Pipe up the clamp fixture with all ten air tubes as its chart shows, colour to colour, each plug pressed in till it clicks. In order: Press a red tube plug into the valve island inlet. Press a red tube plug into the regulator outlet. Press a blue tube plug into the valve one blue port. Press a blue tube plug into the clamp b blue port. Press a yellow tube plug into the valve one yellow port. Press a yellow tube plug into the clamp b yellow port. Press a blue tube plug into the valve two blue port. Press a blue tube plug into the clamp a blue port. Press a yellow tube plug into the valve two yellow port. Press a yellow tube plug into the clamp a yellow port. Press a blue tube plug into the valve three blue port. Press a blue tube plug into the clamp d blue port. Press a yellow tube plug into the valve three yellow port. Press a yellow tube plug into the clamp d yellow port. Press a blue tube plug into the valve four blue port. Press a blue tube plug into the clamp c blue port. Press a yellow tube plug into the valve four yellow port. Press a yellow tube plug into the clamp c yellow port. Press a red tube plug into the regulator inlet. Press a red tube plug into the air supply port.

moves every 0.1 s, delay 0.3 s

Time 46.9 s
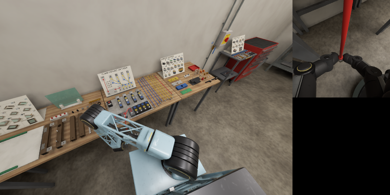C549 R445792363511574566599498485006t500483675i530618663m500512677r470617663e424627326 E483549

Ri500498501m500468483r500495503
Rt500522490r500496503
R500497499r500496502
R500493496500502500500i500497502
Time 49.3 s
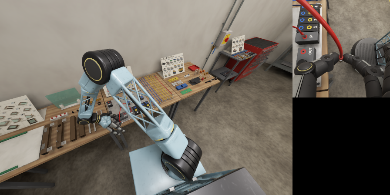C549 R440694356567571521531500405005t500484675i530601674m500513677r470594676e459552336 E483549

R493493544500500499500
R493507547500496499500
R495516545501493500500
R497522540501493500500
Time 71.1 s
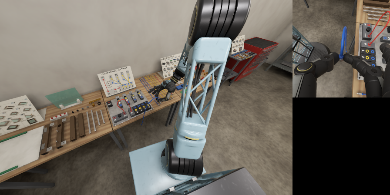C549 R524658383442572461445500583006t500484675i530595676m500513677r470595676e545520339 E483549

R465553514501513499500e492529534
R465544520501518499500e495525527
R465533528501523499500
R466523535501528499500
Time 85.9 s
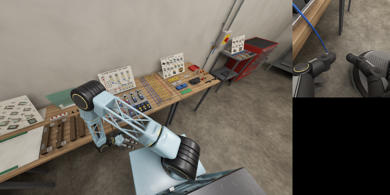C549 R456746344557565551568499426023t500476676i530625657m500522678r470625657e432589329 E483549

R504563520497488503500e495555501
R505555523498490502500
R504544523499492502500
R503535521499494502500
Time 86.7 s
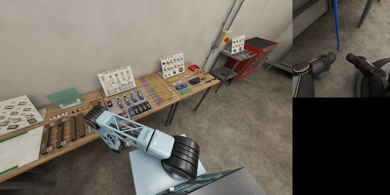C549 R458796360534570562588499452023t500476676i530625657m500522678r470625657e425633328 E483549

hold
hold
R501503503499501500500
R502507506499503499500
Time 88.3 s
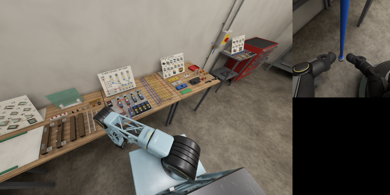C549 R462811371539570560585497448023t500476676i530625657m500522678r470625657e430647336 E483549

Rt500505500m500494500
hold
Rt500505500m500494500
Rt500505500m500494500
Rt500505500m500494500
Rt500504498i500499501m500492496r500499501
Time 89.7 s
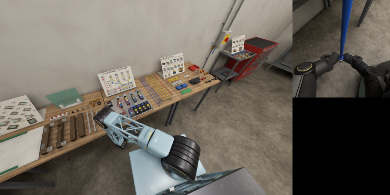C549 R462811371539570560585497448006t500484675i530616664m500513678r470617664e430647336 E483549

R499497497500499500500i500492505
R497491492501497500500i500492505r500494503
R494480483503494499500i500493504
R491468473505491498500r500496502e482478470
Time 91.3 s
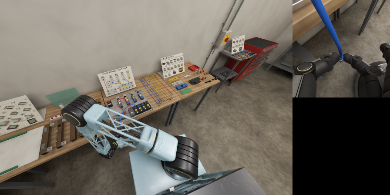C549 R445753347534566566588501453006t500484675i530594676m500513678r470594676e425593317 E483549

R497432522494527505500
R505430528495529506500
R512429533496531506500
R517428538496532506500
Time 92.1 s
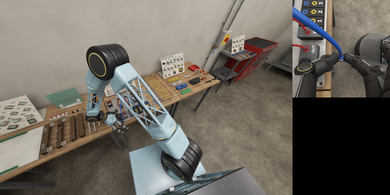C549 R445699362556580522535501406006t500484675i530594676m500513678r470594676e468545338 E483549

R508446551501537508500
R503454555502538508500
R499462557502539507500
R495469555503539506500
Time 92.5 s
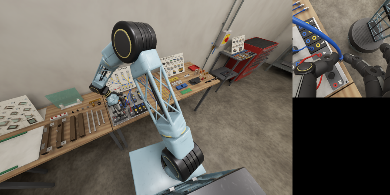C549 R452671379550587494486501401006t500484675i530594676m500513678r470594676e491532341 E483549

R494476551503539504500
R494484542502539502500
R494493534500540501500
R493502527498540500500
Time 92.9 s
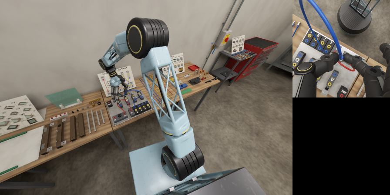C549 R452655398533591476442500419006t500484675i530594676m500513678r470594676e500532347 E483549

R492507521496540499500
R493509518495540499500
R493510518495540501500
R494511518495540502500
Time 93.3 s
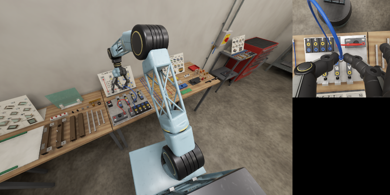C549 R449650415512592463405500470006t500484675i530594676m500513678r470594676e501538355 E483549

R495515518495539503500
R496524519494539504500
R498534520493539506500
R502547522492539509500
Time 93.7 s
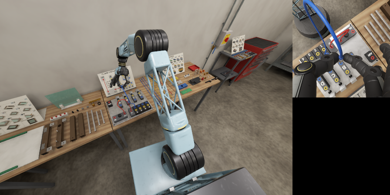C549 R445654422488589457404501527006t500484675i530594676m500513678r470594676e503543361 E483549

R504556522492537511500
R505559520493534512500
R505558516496529511500e527525525
R506554511498522508500e523525523
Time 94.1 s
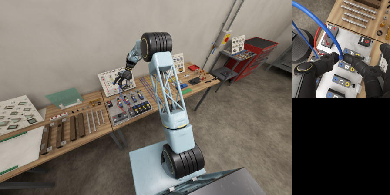C549 R443668430459583462432500574006t500484675i530594676m500513678r470594676e510548368 E483549

R505549505499515506500e518526520
R504544501e512525517
R503539498501503501500
R503532498
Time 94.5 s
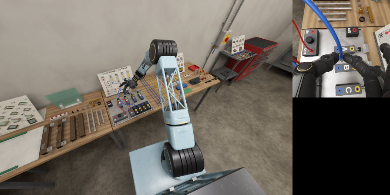C549 R443692437436573477467500594006t500484675i530594676m500513678r470594676e520559378 E483549

R503525498
R502517498
R500510498
hold
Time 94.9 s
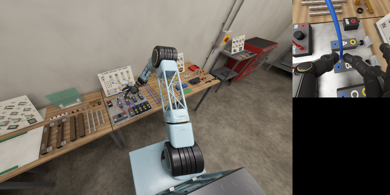C549 R445708436432571482473499596006t500484675i530594676m500513678r470594676e523569385 E483549

hold
hold
hold
R500500500
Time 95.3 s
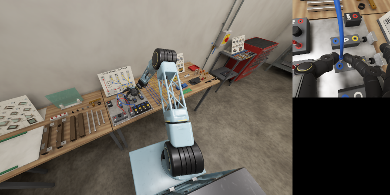C549 R445714436432571482473499596006t500484675i530594676m500513678r470594676e524572386 E483549

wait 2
R501502500
R503506501500500501500
R505511501
R507514502499500501500
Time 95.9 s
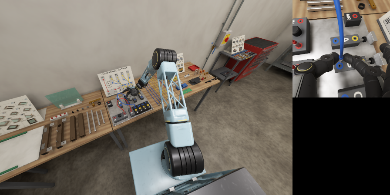C549 R445714436432572482473499596006t500484675i530594676m500513678r470594676e524572386 E483549

R505515501
R503513500
R502511500
R501510500
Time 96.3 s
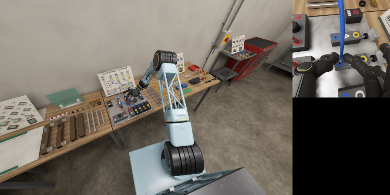C549 R446717436432571482473499596006t500484675i530594676m500513678r470594676e525575388 E483549

R500509500
R500509500
R500510500
R500510500m500464479
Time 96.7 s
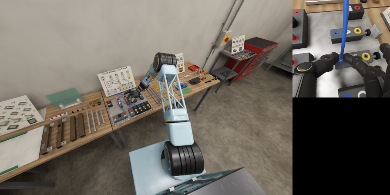C549 R447723436431570481473499596006t500484675i530594676m500513678r470594676e526580390 E483549

hold
hold
R500504500t500514494m500477489
R500502500t500502499m500496499
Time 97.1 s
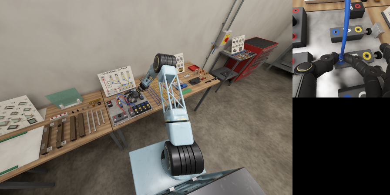C549 R447724437431570481473499596006t500484675i530594676m500513678r470594676e526581391 E483549

R500502500t500499500m500500501
Rm500501500
Rt500499500
R500500500m500500499
Rt500496500i500504498m500504499r500504498
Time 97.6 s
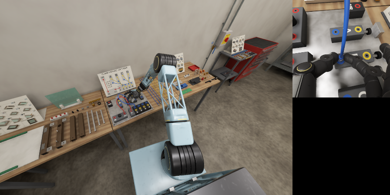C549 R448724436431570481473499596009t500482675i530594676m500514678r470594676e527581391 E483549

Rt500493500i500516492m500507499r500515492
Ri500520489r500520489
Rt500497501i500516490m500504501r500517490
R501499500t500500501i500515489m500501501r500514490
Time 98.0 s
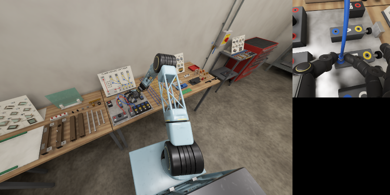C549 R448725436431570481473499596014t500480675i530596675m500517678r470596675e526581391 E483549

R503497501r500511491
R506494502r500509493
R509490502i500505497
R514485504e505487495
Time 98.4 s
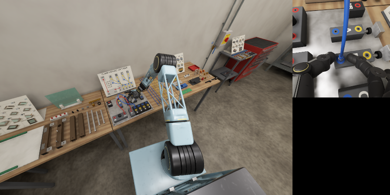C549 R448724436432570482473499596024t500475676i530618662m500522678r470617663e527581391 E483549

R520479505e507483493
R526473507e511479491
R530467508e514477490
R533462510e515474488
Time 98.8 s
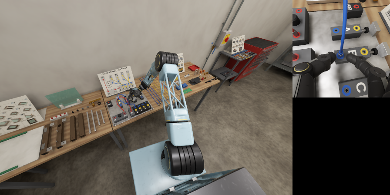C549 R453719438432571482473499596023t500476676i530624657m500522678r470625657e528578390 E483549

R534459510500500500500t500501500m500499500e515473486
R536460511501502498500e512471483
R538465512501504495500t500502500m500498500
R539473514502508491500t500503499i500499501m500495498
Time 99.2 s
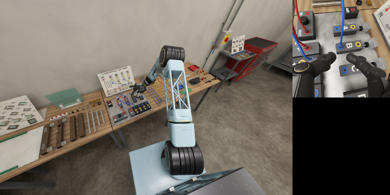C549 R466705441431571482474499596023t500476676i530624657m500522678r470624657e534568385 E483549

R539482516503511488500t500502500i500501500m500498500
R540493516504515484500t500502499m500498499
R541502517504518480500t500505498i500497503m500493498r500498502
R541507518503520477500t500502500i500499500m500498500r500500499
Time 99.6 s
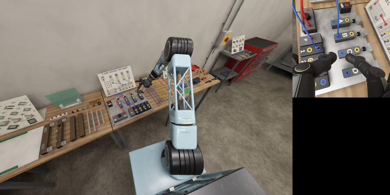C549 R482692447437577490483498598017t500478676i530624657m500519677r470624657e538555377 E483549

R541509519502521476500t500502499i500500499m500497499r500499500
R541512520500523478500t500509497i500499501m500488495r500497502
R541514520499525481500t500501501i500504496m500500501r500503497e450511500
R541517520499526484500t500501502m500501503
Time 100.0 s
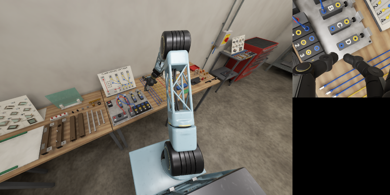C549 R500692454460592508508495600011t500481675i530622660m500515677r470623659e530546370 E483549

R541518521499528486500t500498501i500504496m500503502
R542521520498529488500t500507497i500501499m500488495r500503497
R542523521498530490500t500502500i500505496m500498500r500505495
R540525520498529492500t500502501m500499502
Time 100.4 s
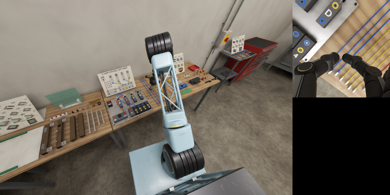C549 R519698463488598515542492590006t500484675i530620661m500513678r470619662e513549370 E483549

R537527519498527493500t500501502m500501503
R531529516499522494500t500503501m500498501
R524530512499517495500t500504500m500497500
R516528507499511497500t500502499m500496498
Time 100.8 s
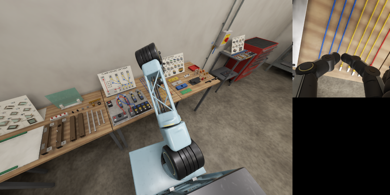C549 R537707471506599512575488565000t500486675i530622659m500510678r470619662e502564377 E483549

R509525504500506498500t500508496i500499501m500487494r500503497
R505518502500503499500t500503499i500492507m500493498r500496503e496517505
R501511501i500493506m500495498r500497502
R499506500
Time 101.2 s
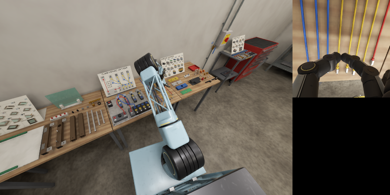C549 R546719475513599507587485548000t500488676i530623659m500508678r470619662e499581384 E483549

Rt500502499m500496498r500503497
hold
Rr500506495
Ri500500499
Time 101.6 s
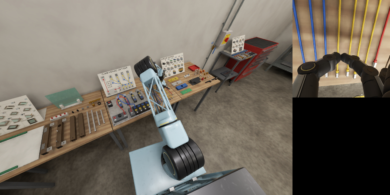C549 R546723476514599507587485546000t500488676i530616664m500507678r470610669e498586386 E483549

R500504500
R501510499i500501499
R501519499
R501525499t500502499
R501526499m500497499
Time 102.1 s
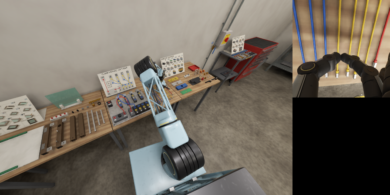C549 R546724476514599507587485546000t500488676i530614666m500507678r470610669e498586386 E483549

R501522499
R501516499
R501510498
R503506493t500501499
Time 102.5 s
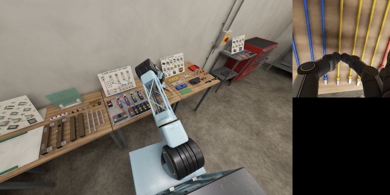C549 R547733475514599507587485546000t500488676i530613667m500507678r470610669e499592389 E483549

R507505487t500508496m500484492r500507495
R513505478t500516492i500503498m500472483r500505496
R518504470t500520489i500499500m500465478r500501499
R519503465i500498501r500497502
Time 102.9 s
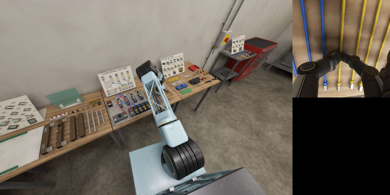C549 R547737475513599507587485546000t500489674i530613667m500508678r470610669e500594390 E483549

R519503464i500496503r500492505
R519503463i500492505r500492505e510482496
R520503463t500519491r500493504
R520503464t500520491i500497502m500465479r500493504
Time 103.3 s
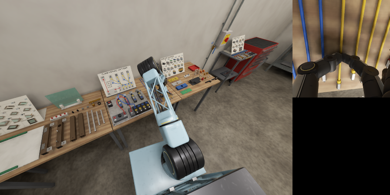C549 R553738464513599508587485546000t500491673i530611668m500507677r470613667e503587388 E483549

R519503466i500497502r500494503
R515503473i500497502r500494503
R509503481i500498501r500496502
R505503489r500496502
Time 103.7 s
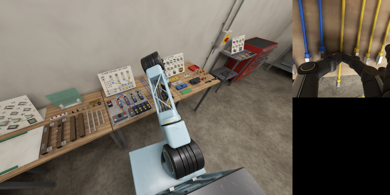C549 R560738451513599508587484546000t500491673i530604672m500507677r470605672e509578387 E483549

hold
Ri500499500r500497501
hold
Ri500498501
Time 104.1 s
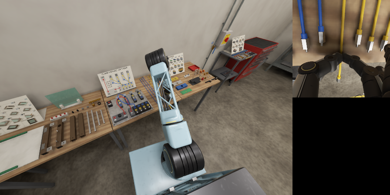C549 R565737442513599508587485546000t500492674i530603673m500508678r470598675e514574386 E483549

R501500498i500496502
R501497498500501499500
R501491495501502498500t500513493i500504497m500474485r500508496
R502487491501504497500t500504499i500515491m500490495r500517491
R504489481501509494500t500493502i500522486m500505500r500522487
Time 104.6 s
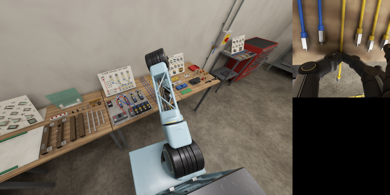C549 R565737441513599507587485546000t500492674i530601674m500508678r470595676e514574386 E483549

R506494473501513492500t500496502i500520485m500504501r500519487
R506499468501515490500t500493501i500512490m500506500r500514489
R508502467501516489500t500497500m500502500r500509493
R507507473501514490500t500495500m500505500
